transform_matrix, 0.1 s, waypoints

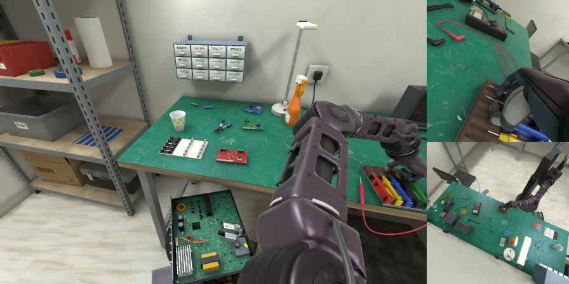R -125 -737 22, 7 -18 -98, -96 -29 -1, 6, tips 15 25 90, 15 52 91, 6 36 61, -8 34 53, -18 32 49. Base. Head -54 36. Camera 80 -59 449, 49 -66 -57, -81 -59 -1
matrix: 0.283 -0.957 0.068 -0.125 -0.939 -0.291 -0.185 -0.737 0.196 -0.011 -0.980 0.022; gripper: 0.006; thumb: 0.015 0.025 0.090; index: 0.015 0.052 0.091; middle: 0.006 0.036 0.061; ring: -0.008 0.034 0.053; little: -0.018 0.032 0.049
base: 0.000 0.000 0.000
head: -0.937 0.624

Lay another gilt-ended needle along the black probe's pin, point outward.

matrix: 0.280 -0.958 0.066 -0.125 -0.942 -0.288 -0.174 -0.737 0.186 -0.014 -0.982 0.021; gripper: 0.005; thumb: 0.015 0.027 0.089; index: 0.015 0.050 0.091; ring: -0.008 0.035 0.054; little: -0.017 0.032 0.049
head: -0.931 0.623
